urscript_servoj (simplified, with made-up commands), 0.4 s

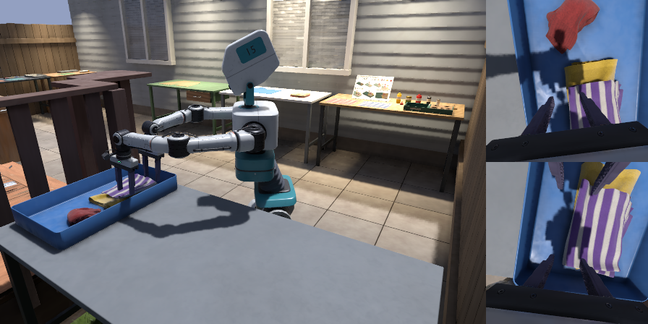R joints 93 -7 -96 50 -90 87 -5, 560 43 72, 9 -5 -99, 88 -47 10, 64. L joints 91 22 -92 52 -88 83 92, 640 195 72, 9 -5 -99, 88 -46 10, 64. Torso joints 305. Base. Camera 80 1539 739, 1 -93 -37, -100 -1 -1
right: servoj([1.6178, -0.1230, -1.6710, 0.8700, -1.5712, 1.5134, -0.0901])
right: rq_move(127)
left: servoj([1.5873, 0.3814, -1.6124, 0.9016, -1.5439, 1.4483, 1.6065])
left: rq_move(127)
set_torso([0.305])
set_base([0.000, 0.000, 0.0000])

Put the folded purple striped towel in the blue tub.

right: servoj([1.7262, -0.1074, -1.6099, 0.8880, -1.5185, 1.6040, -0.0913])
left: servoj([1.6931, 0.3849, -1.5821, 0.9101, -1.5140, 1.5569, 1.6137])
set_base([0.000, 0.000, 0.0004])
